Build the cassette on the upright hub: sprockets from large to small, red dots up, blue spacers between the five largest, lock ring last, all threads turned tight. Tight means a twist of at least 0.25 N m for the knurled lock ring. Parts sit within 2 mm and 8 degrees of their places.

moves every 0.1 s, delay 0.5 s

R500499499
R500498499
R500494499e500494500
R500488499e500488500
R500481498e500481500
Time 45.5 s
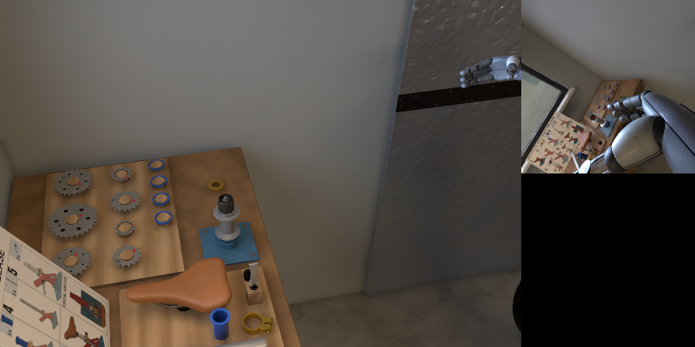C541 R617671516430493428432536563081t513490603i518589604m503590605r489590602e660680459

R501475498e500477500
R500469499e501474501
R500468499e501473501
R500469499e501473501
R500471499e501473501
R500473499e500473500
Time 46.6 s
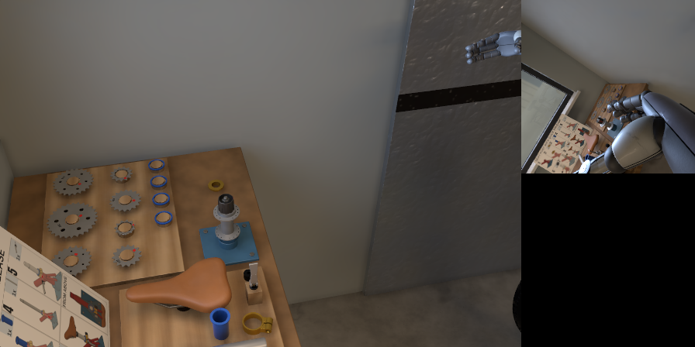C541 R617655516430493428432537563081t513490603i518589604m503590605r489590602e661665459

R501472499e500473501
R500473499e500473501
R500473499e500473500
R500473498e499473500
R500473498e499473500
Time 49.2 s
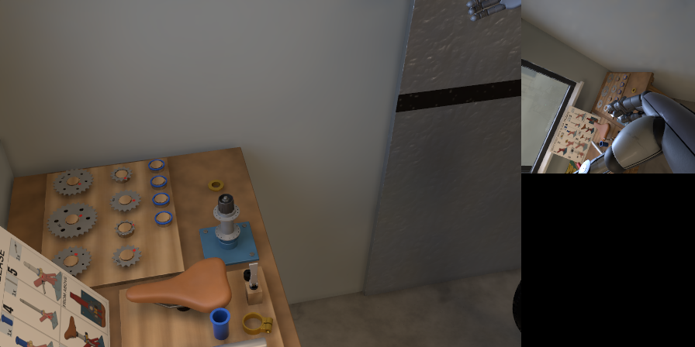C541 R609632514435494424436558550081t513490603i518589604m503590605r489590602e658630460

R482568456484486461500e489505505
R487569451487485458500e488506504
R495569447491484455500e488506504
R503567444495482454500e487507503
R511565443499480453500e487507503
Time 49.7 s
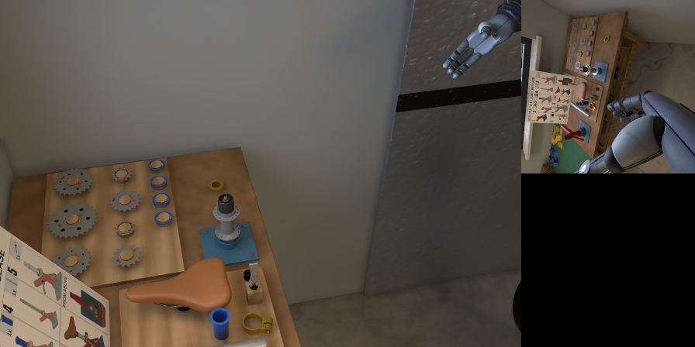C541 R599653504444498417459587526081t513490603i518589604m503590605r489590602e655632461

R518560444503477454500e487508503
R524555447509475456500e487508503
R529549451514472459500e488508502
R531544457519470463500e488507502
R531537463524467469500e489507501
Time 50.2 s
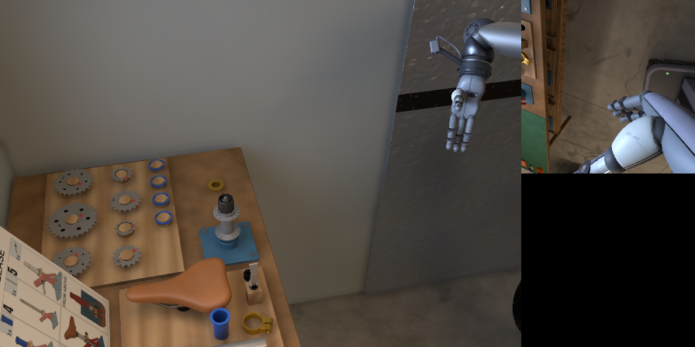C541 R596683482468513406516598508081t513490603i518589604m503590605r489590602e651634462

R528532470527465476500e490507501
R522526475530463484500e491506500
R514521479531462493500e492506500
R504516480530462502500e493505500
R494512479528462511500e494505500
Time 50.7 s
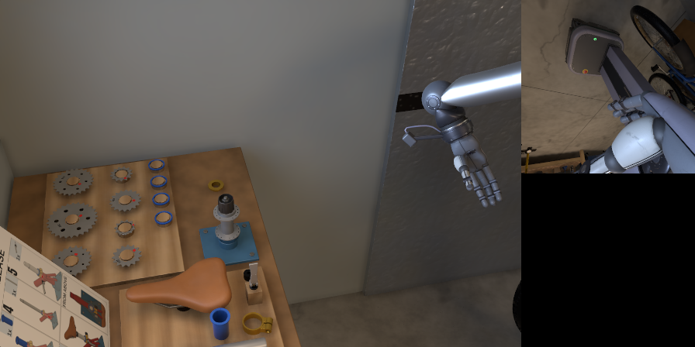C541 R609706462519534408562568538081t513490603i518589604m503590605r489590602e646637463

R485507476525462519500e494504501
R475504471519461527500e495504502
R466504464510458532500e494505505
R458506457499453533500e492508509
R455505449490449532500e490510512
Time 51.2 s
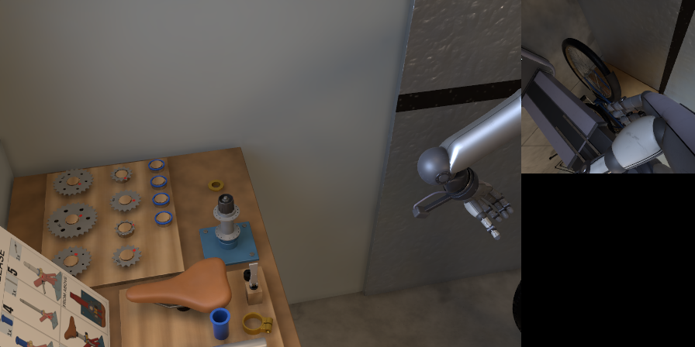C541 R617718453565560453535531588081t513490603i518589604m503590605r489590602e642640463

R456500441485446530500e489512515
R461492432482446528500e489512516
R467481426481448528500e490513517
R474470423481450529500e491513516
R482459423481453530500e492513517
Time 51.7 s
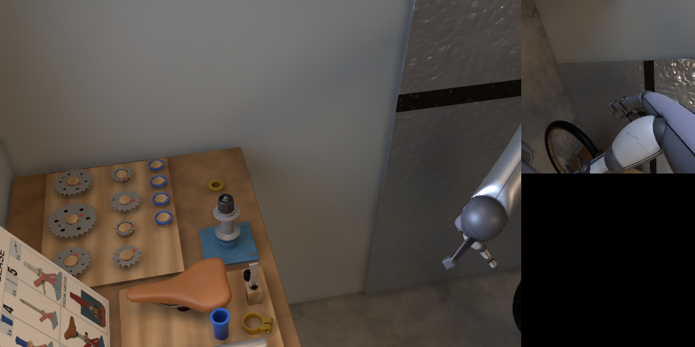C541 R604722441546589503468514594081t513490603i518589604m503590605r489590602e639642464

R491450426481456530500e493513516
R499444432482460529500e494512516
R506441440484463528500e494512515
R513444450487466527500e493514514
R517457461493469525500e491517513
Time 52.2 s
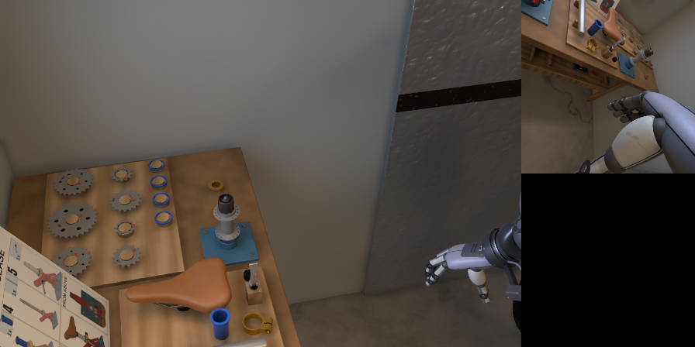C541 R587716412504600497409505542081t513490603i518589604m503590605r489590602e634647470

R518484475502475519500e488520509
R516514490510482511500e486522504
R513535502516489503500e486521501
R510543509518494498500e487518499
R509542511517497496500e489515498
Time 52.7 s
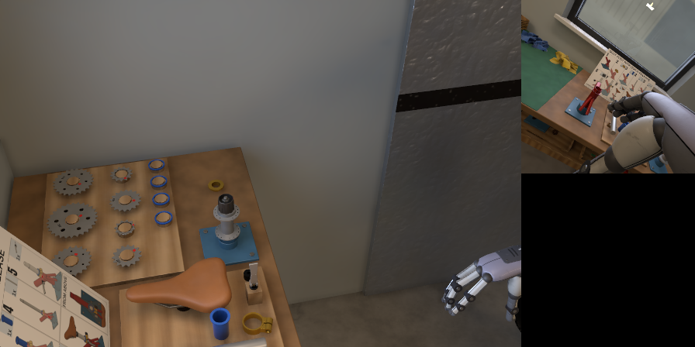C541 R588691383472590466407466487081t513490603i518589604m503590605r489590602e631653477

R508535510514498496500e492512498
R507526508511499497500e494509498
R505516505507499498500
hold
R502503500
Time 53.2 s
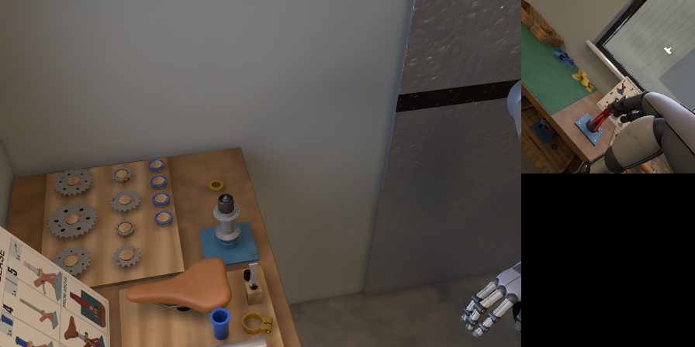C541 R593700383470592476414463465081t513490603i518589604m503590605r489590602e626660478

hold
hold
hold
hold
hold
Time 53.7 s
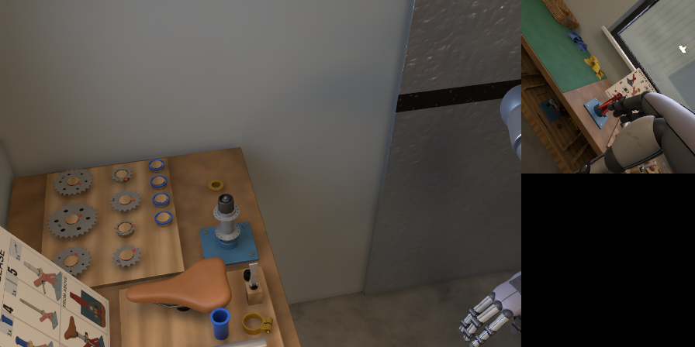C541 R595709386474596487414471459081t513490603i518589604m503590605r489590602e624664477

R502498499
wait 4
B503497498
B509492494
B516485490
B522478485
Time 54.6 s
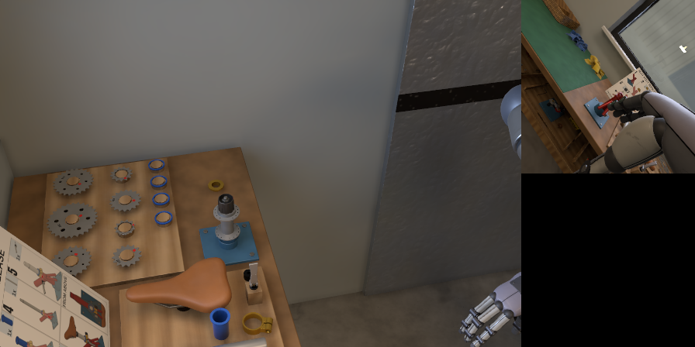C541 R595709386474596487414471459081t513490603i518589604m503590605r489590602e624664477

B528472481
B534466477
B539462474
B542458472
B545454470
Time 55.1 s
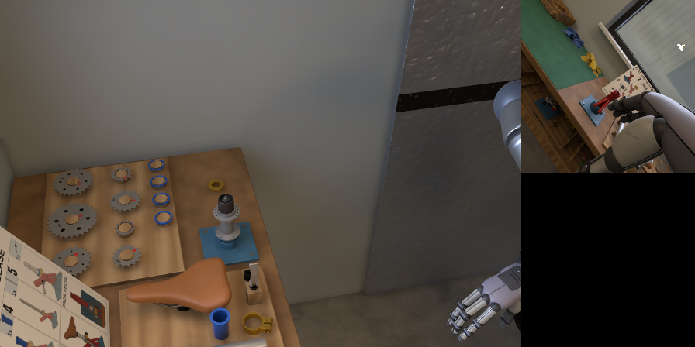C541 R589709390473596488413470461081t513490603i518589604m503590605r489590602e620664480

B548451468
B549450466
B550450466
B549450466
B548451467
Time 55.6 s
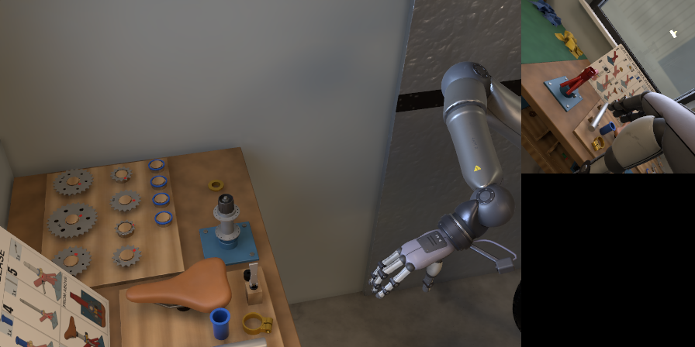C541 R559709411472596490410471469081t513490603i518589604m503590605r489590602e600664496

B546453469
R502499499 B543457471
B539461473
B534466476
B529471480
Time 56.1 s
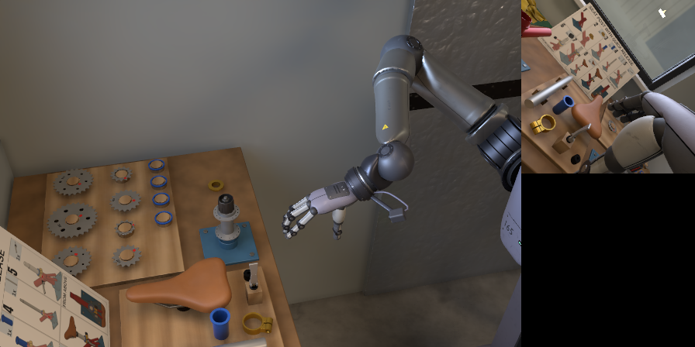C541 R522709444472596494406471481081t513490603i518589604m503590605r489590602e574664523

B524477485
B518483489
B511490493
hold
hold
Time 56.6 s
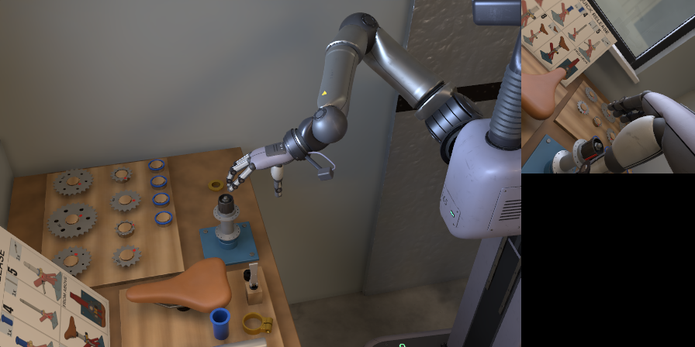C541 R497710473471596496405471490081t513490603i518589604m503590605r489590602e555664548

hold
hold
hold
hold
hold
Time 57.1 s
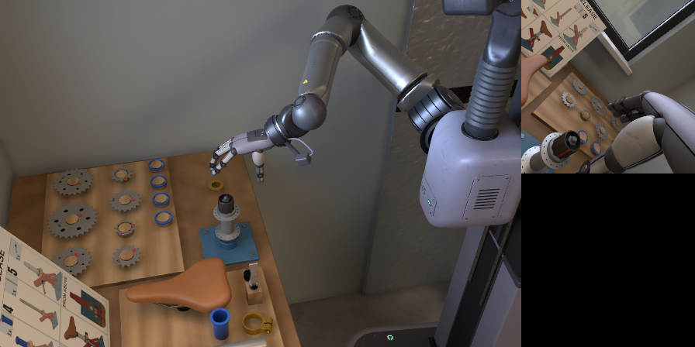C541 R490709482471596497405471493081t513490603i518589604m503590605r489590602e549664557

hold
Rm500498500
Ri498500500m500484499r500491501
Ri496500500m500463488r500464495
Ri496500500m501453468r502446473
Ri497500500m502463463r502455456
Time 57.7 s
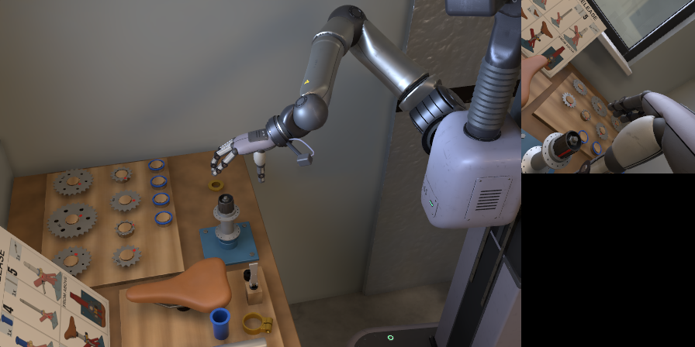C541 R490709482471596497405471493081t513490603i518589604m503590605r489590602e549664557

Rm502482471r502478462
Rm501495487r501495479
Rm500498494
Rm500500496r500500495
B503500500
B512501500
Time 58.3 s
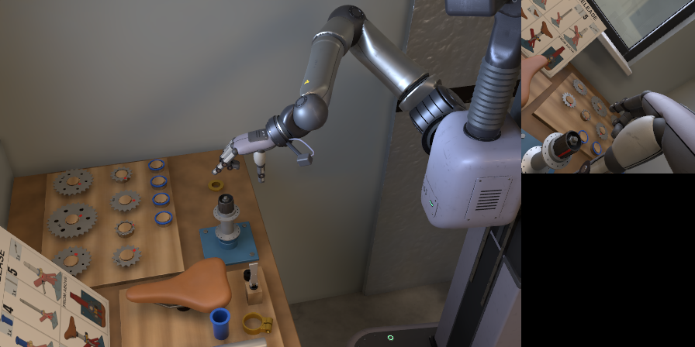C541 R490709482471596497405471493063t513490603i514589604m504542579r491538580e549664557

B524503501
B536504501
B546504502
B555505502
B561506502
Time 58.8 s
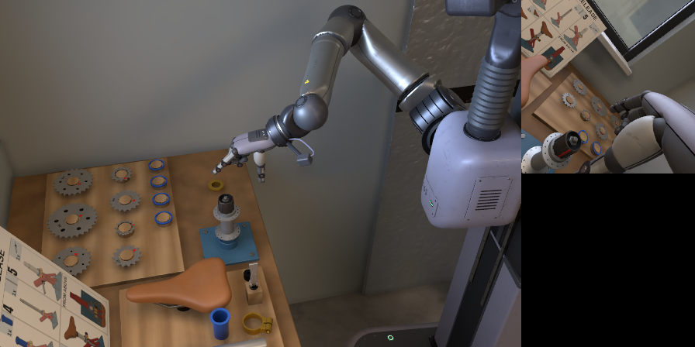C541 R490709482471596497405471493061t513489603i513589604m505537563r491534556e549664557

B565506502
B566506502
B565506502
B562505502
B557505502
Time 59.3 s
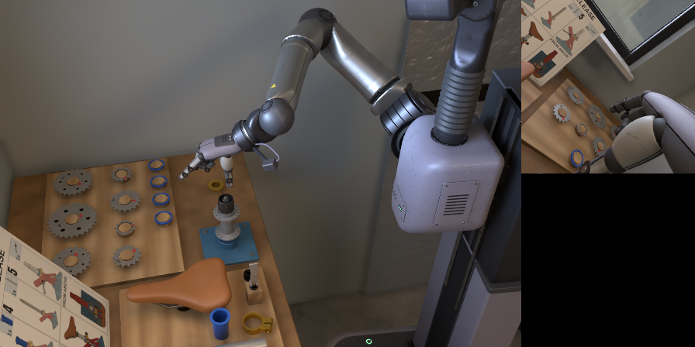C541 R470709478471596497405471492061t513489603i513589604m505537563r491534556e529664552

B550505502
B541504502
B530502501
B517501501
hold
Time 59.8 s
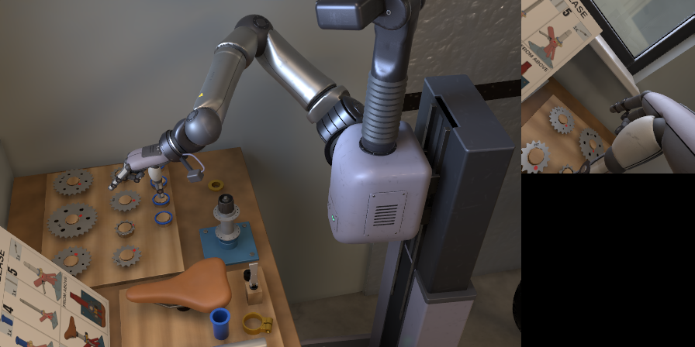C541 R432710469471596497405471492061t513489603i513589604m505537563r491534556e488664544

hold
hold
hold
hold
hold
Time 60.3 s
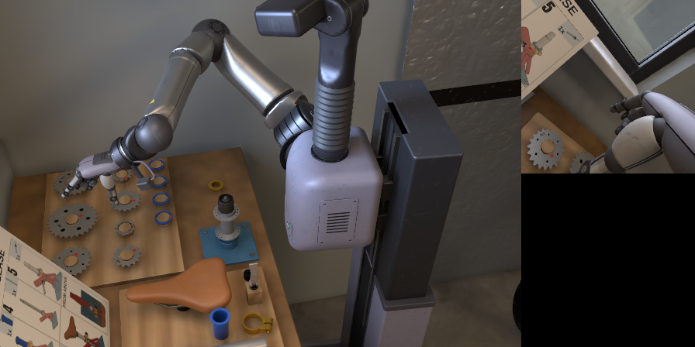C541 R416710465471596497405471491061t513489603i513589604m505537563r491534556e475664541

hold
R492512510500500499500t500502500i500499500
R482525521500501497500t500508501i499492501
R473536532500501496500t500511497i500488495
R470540536501501495500t500514491i500485488
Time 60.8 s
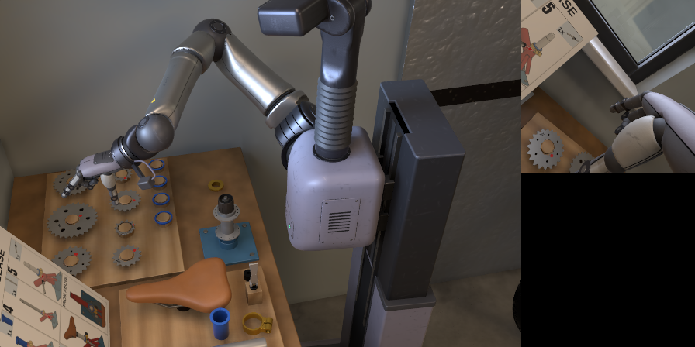C541 R417709465471596497405471491061t513489603i513589604m505537563r491534556e475664540

R470542537501501495500t500513487i500488487
R470542537501502495500t500510493i500495497
R469543538501502495500t500510498i501492499m500500498r500500498
R469542538501502496500t500502497i500499498m500499500r501500500
R470541537500501496500t500503500i501495497m500500499r500500499e496521504
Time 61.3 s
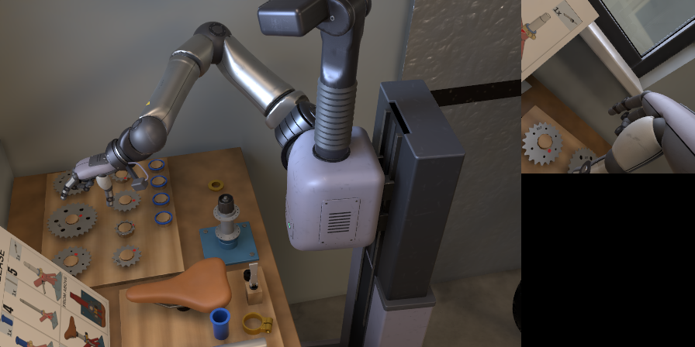C541 R412716470473596497404473492050t513496604i513581604m505537563r491534556e475668543

R473537533500501496500t500509498i501490496m500500498r500501498e495519502
R482525523t499498498i499502499m500500501r500500501
R491512511i499505499m500500501
R498503503t500493498
hold
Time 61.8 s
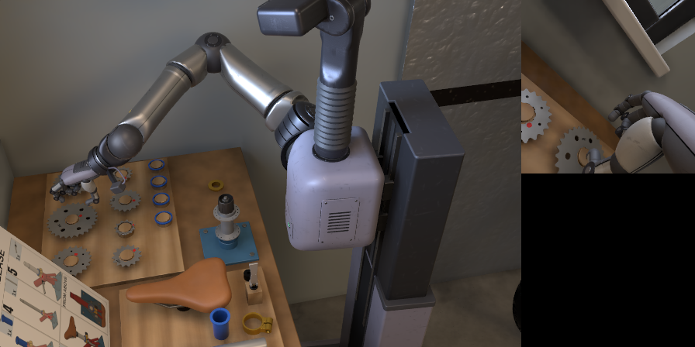C541 R398734486481598499402481494026t513513594i513566594m505537562r492534555e474676547

Ri500501500
hold
R497502499501500496500
R490507500501500488500
R483512500501501481500
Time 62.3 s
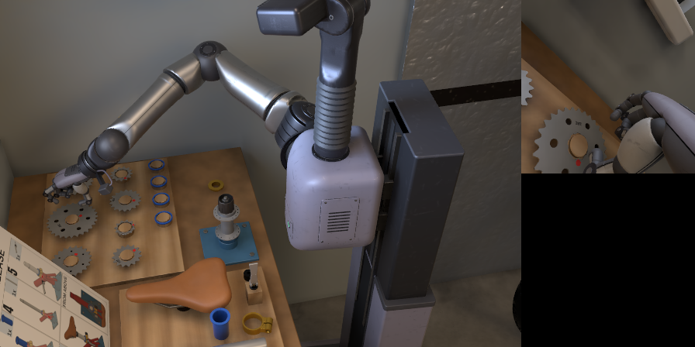C541 R391744496485599499401485494028t513511591i513568591m505536562r492534556e473681548

R479514500501501477500
R478515499501500477500
R479516499501500477500
R484516499500500481500
R490515498500500487500
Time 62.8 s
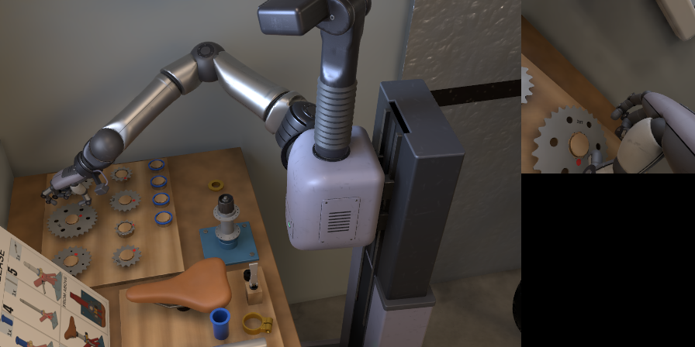C541 R389747496495600500400495495030t513510591i513569591m505537562r492534556e469680543

R496514499
R499514499
R502511500
R505506500500500500500
R507502500
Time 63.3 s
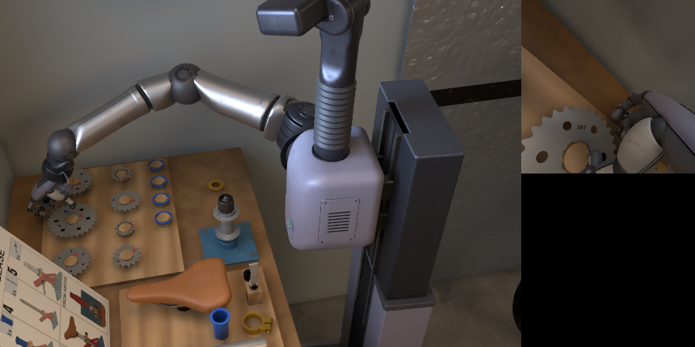C541 R381754496525597501403525495030t513510591i513569591m505537562r492534556e459686528

R508499500
R508498500500500503500e506496512
R506496500500500509500e509494518
R506494500500500513500
R505493499500500515500i500499500
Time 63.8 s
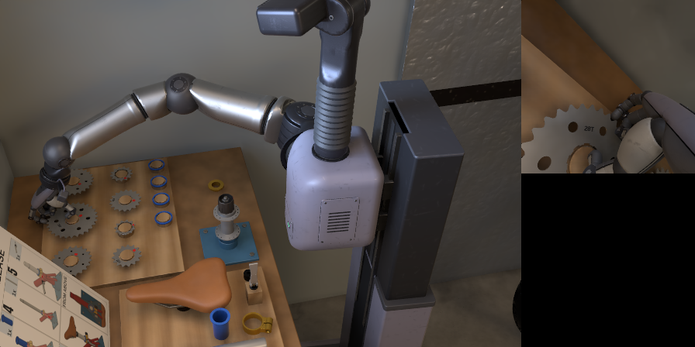C541 R382758496527596502404528495030t513510591i513569591m505537562r492534556e458689526

R505494499499500514500
R504495499499500513500
R503495499499500513500
R501495499500500515500
R500495498499499513500
